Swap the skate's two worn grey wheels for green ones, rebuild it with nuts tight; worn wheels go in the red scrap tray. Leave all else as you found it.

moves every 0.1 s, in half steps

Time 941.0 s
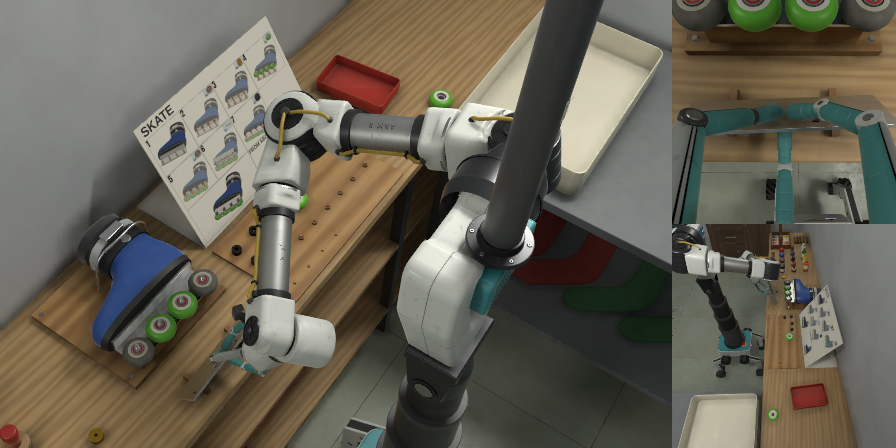C553 R463859443448578535580531550012t500490698i509506698m486509699e497767500

Rt500489501i510505501m489505500
Rt500494501
Ri502501501m497501500
Rm500499500
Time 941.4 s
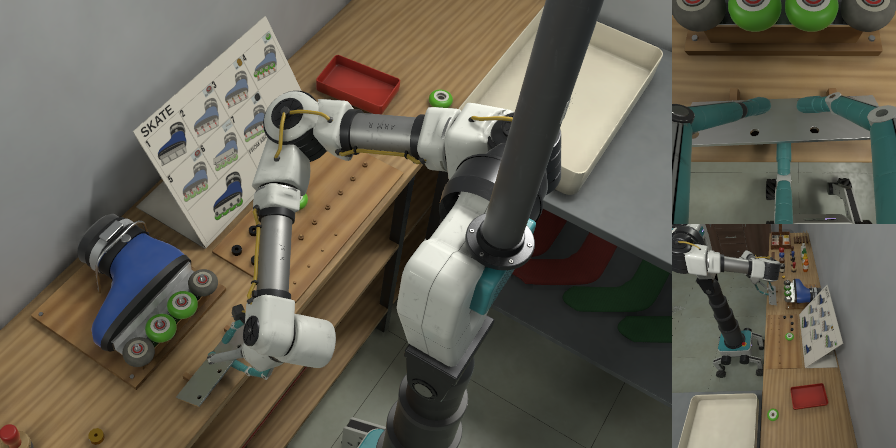C553 R463859443448578535580531550036t500478699i519511699m474515699e497767500

R502504497m502499499
R504514493m503498500
R507524492m504498500
R507530492m504498500
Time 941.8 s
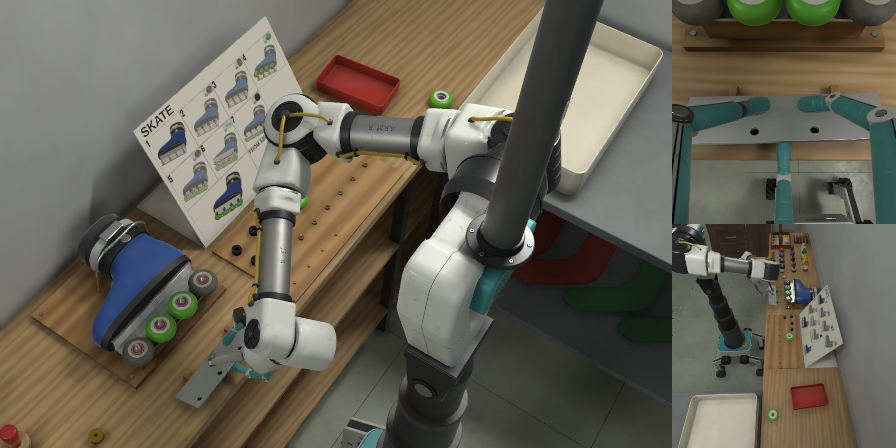C553 R464861443448578535580531550035t500478699i519511700m476514700e497768499

R509530493m504498499
R510526492
R515518486m503498500
R527508479
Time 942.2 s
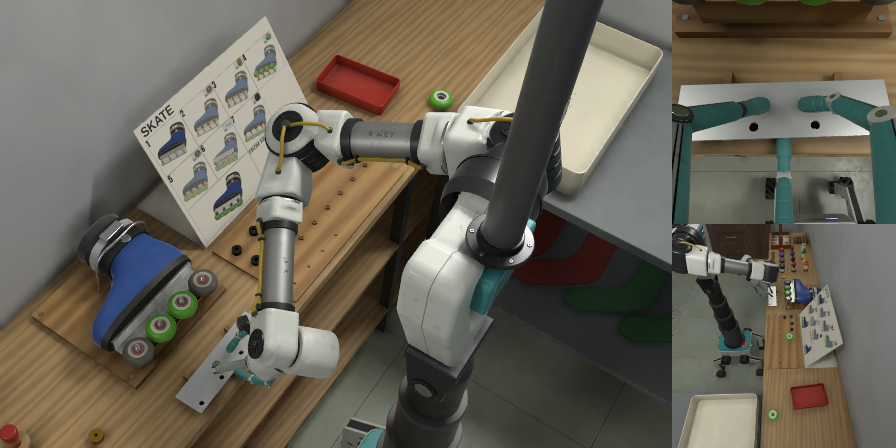C553 R465866442448578535581531550033t500478699i519511700m479512699e497772497

R530490478
R525468482e487480487
R513452489e478454487
R506450494e477446488
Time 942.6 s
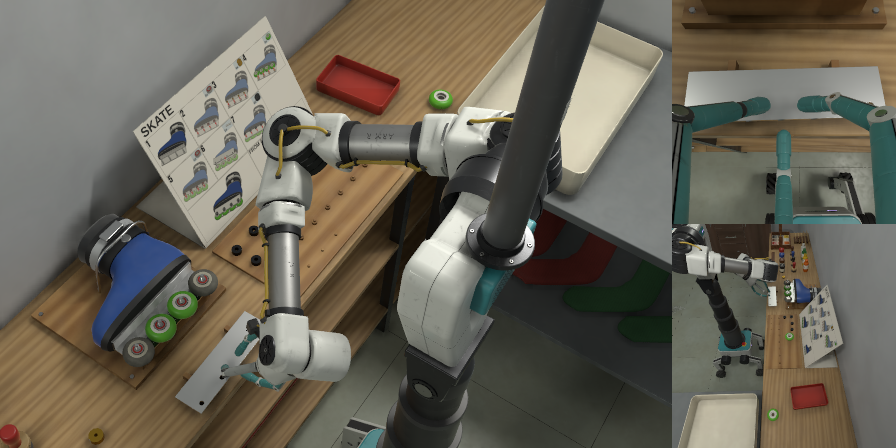C553 R470862439448578535580532550032t500478699i519511700m480511699e495770495

R503462495e485460493
R502478497
hold
hold
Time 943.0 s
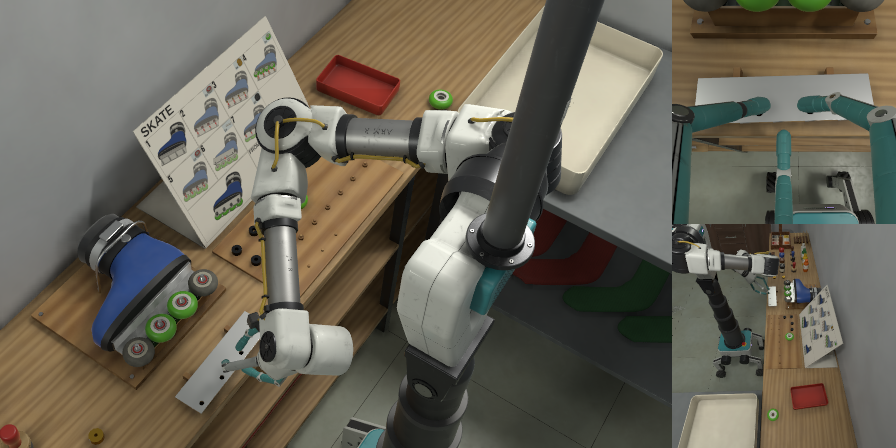C553 R470857439448578535580532550032t500478699i519511700m480511699e494765494

R499498497
hold
R499490497
R499476497
R498456499495500492500
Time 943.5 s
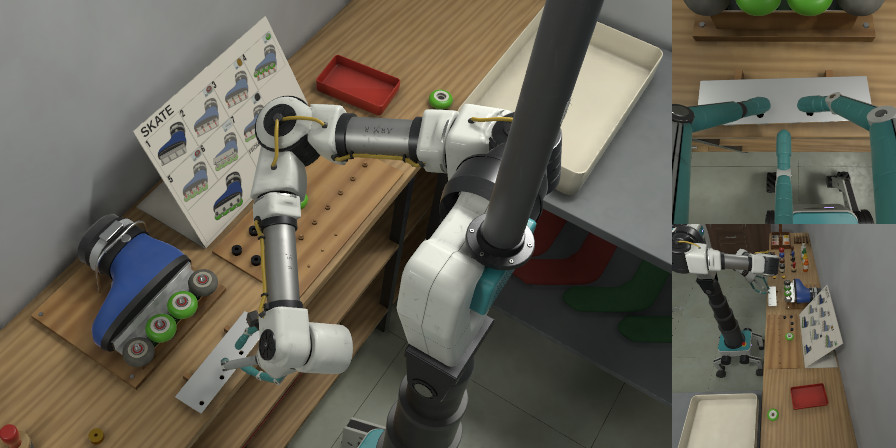C553 R470855439448578535580531550032t500478699i519511700m480511699e493764494

R497440501489500484500
R491432504483500474500
R480432502479500469500
R461444500475500464500
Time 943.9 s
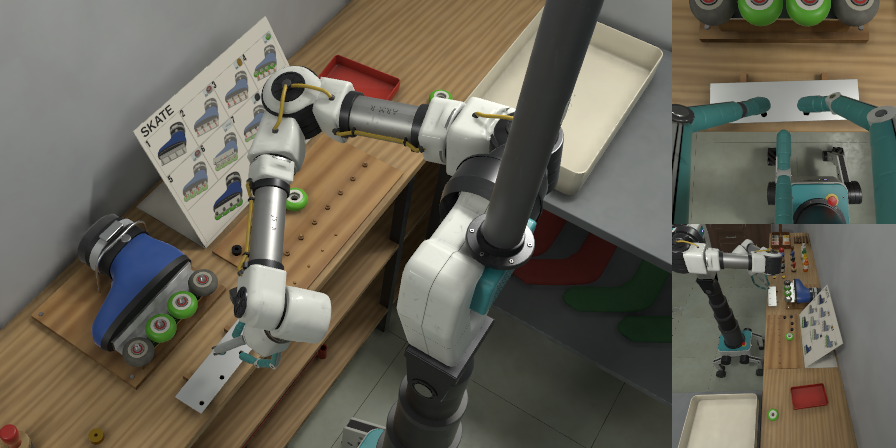C553 R469845439461588527585523548032t500478699i519511700m480511699e495756503

R437462500474500461500
R418478500473500463500
R408488501473500463500
R409494499474500466500
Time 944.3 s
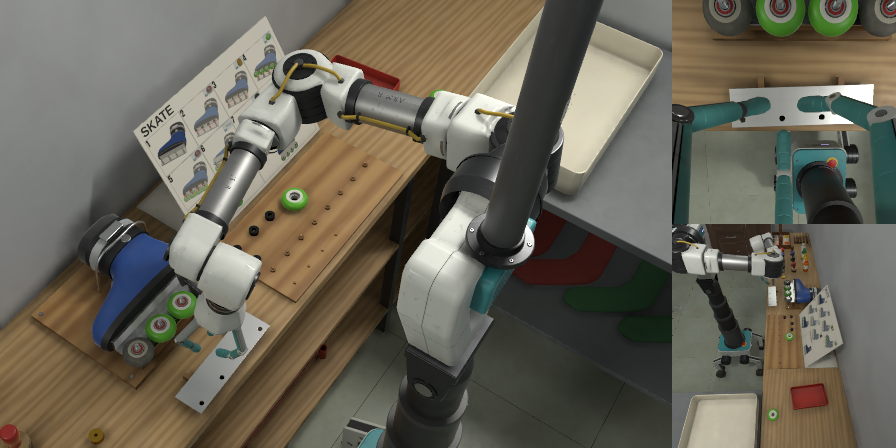C553 R456842438483598512589510545032t500478699i519511700m480511699e499754511

R417496499476500467500
R431498498480500474500
R450500498485500482500
R471498499490500489500
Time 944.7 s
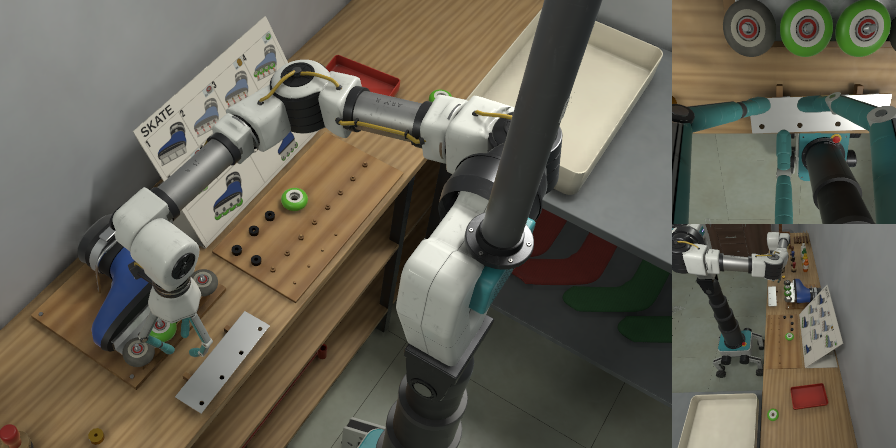C553 R446842437499600501590500544032t500478699i519511700m480511699e498757508

R487498499
hold
hold
hold
Rt500496501i504502501m497502501
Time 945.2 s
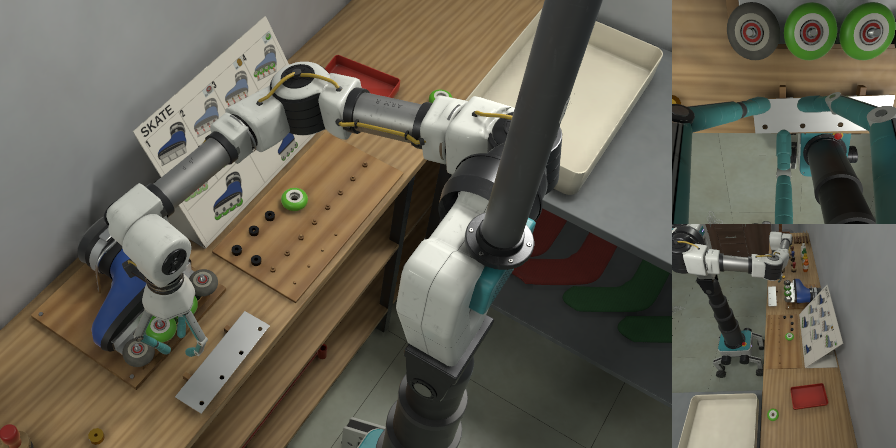C553 R445842437500600500590500544032t500478699i519511700m480511699e498758508

Rt500478505i519511505m482511505
Rt500453505i541524505m459524505
Rt500440499i553531499m447531499
Rt500452494i543525494m457525494
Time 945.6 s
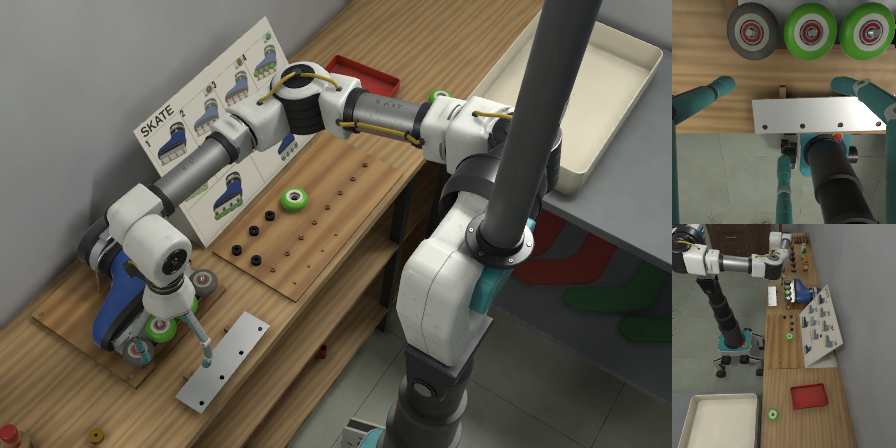C553 R445842437500600500590500544129t500428705i561535705m439535705e498758508

Rt500475495
Rt500492498
hold
hold
R499500497t500506500i495497500m506497500
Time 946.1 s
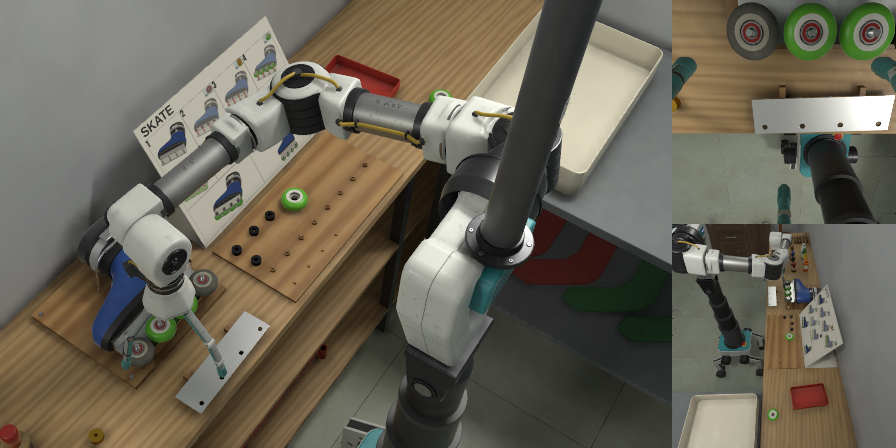C553 R445842438500600500590500544175t500404699i583548699m417548699e498758508

R497500498t500511500i490494500m510494500
Rt500512500i490494500m511494500
R495498497t500512500i490494500m510494500
R494498499t500512500i490494500m511494500
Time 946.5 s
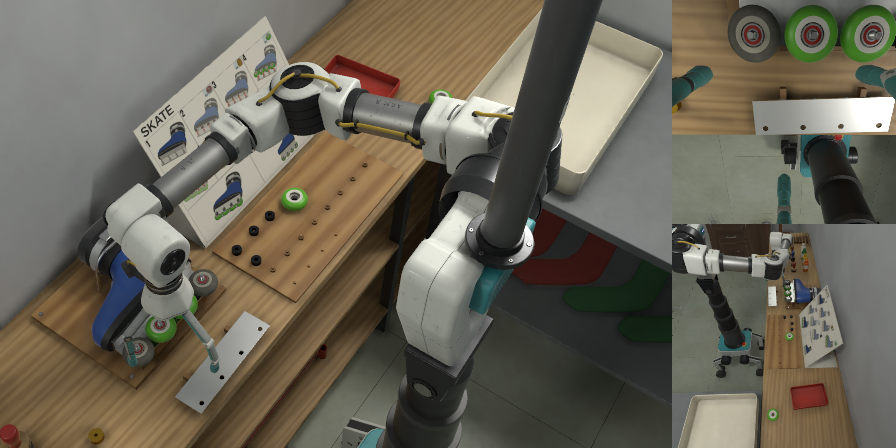C553 R444842438500600500590500544146t500421700i569540700m432540699e498758508

R494498499t500511500i490494500m511494500
R494498499t500511500i490494500m511494500
R494498499t500512500i490494500m511493500
R494500499t500512500i490494500m511493500
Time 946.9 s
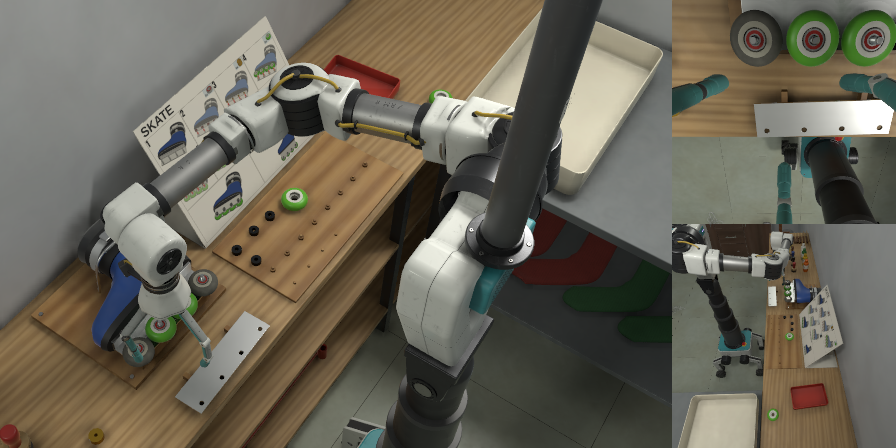C553 R443842438500600500590500544113t500437700i556532700m447531699e498758507

R492500498t500512500i490494500m511493500
R492500498t500512500i490494500m511494500
R491498499t500512500i490494500m511494500
R491498499t500512497i490494500m511494492
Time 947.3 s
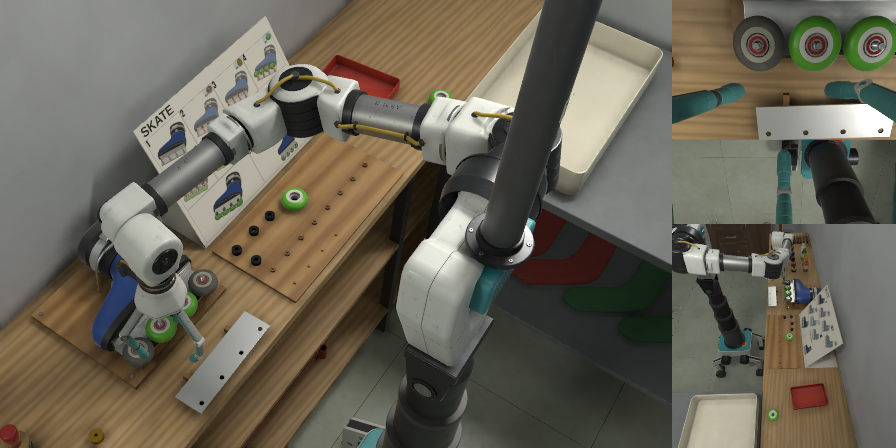C553 R441842438500600500590500544082t500453700i543524700m461523699e498758506

R491498499t500512486i489494491m510494482
R491500499t500512476i489494481m510494472
R491500499t500512473i490494470m509495477
R491500499t500511483i492495478m508495488
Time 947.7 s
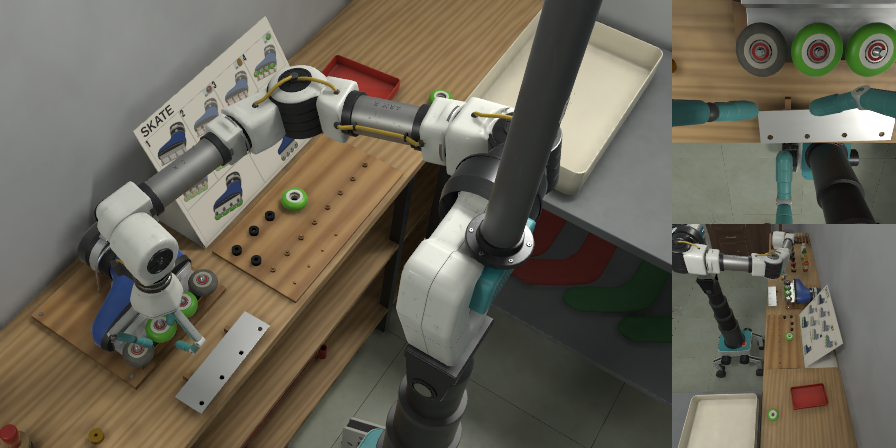C553 R440842438500600500590500544045t500471671i526515673m476514669e497758506

R491500499t500510493i492496489m507496497
R491498499t500502499i497499498m503498500
R491498499t500503500i496498500m502499500
R490498501t500503499i496498498m504498498
